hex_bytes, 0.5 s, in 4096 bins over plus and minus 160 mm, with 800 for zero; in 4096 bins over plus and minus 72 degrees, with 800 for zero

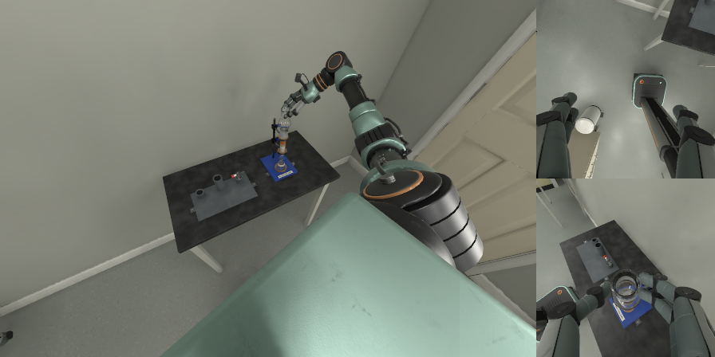R 78 425 668, -68 73 3, 4 0 100, 34, tips 0 -26 145, 12 25 147, -12 24 147. L -418 315 -77, 0 100 0, 78 0 63, 126, tips 0 75 145, 12 -74 147, -12 -74 147. Base. Camera 799, 0 80 60, 100 0 0

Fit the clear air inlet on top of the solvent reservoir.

80A7FC70D80080080082480075480280089B8028008AC802800800800800800800000800800800800800800800800800800800800
